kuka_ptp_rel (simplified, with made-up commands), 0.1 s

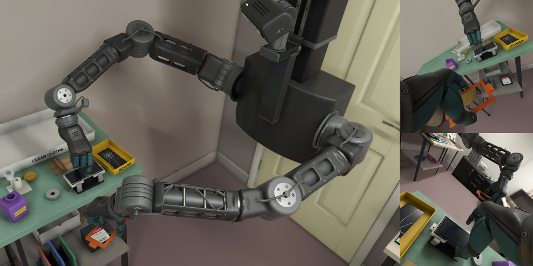R joints -58 128 44 77 151 -62 -88, 593 -332 72, 13 -1 -99, 8 100 0, 39, tips 15 10 124, 15 84 126, 6 44 74, -10 40 66. L joints 81 -2 -60 42 81 -72 -35, 669 -85 77, 0 0 -100, -31 95 0, 54, tips 15 -11 124, 24 -79 126, 6 -79 125, -10 -43 56. Torso joints 514. Base. Camera 1001 468 907, -61 -50 -62, -69 72 9

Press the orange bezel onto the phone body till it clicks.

R: PTP_REL {A1 0.60, A2 -0.01, A3 0.11, A4 -0.04, A5 -0.09, A6 -0.58, A7 0.44}
R: GRIP(38.8)
L: GRIP(38.9)
